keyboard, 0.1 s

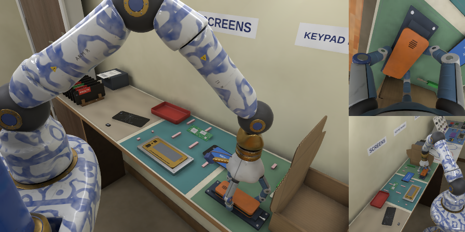R 172 517 434, 0 100 0, 71 0 70, 73, tips 0 -45 147, 38 22 146, -39 22 146. Base. Camera 1360, -1 51 86, 100 1 0

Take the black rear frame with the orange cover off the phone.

> x19 thumb 0 6 0 index -4 -3 0 middle 4 -3 0
